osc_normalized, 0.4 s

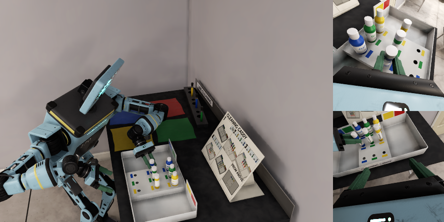R 467 -272 153, 61 48 -64, 62 -78 0, 110. L 548 -19 88, 73 -38 -57, -47 -88 -1, 22. Base. Camera 1242 -1085 1216, -42 74 -53, 88 48 -2

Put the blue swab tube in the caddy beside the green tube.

[0.000, 0.000, 0.000, 0.000, 0.000, 0.000, -1.00, -0.001, -0.001, -0.015, 0.006, -0.004, -0.001, 0.37, 0.000, 0.000, 0.000]
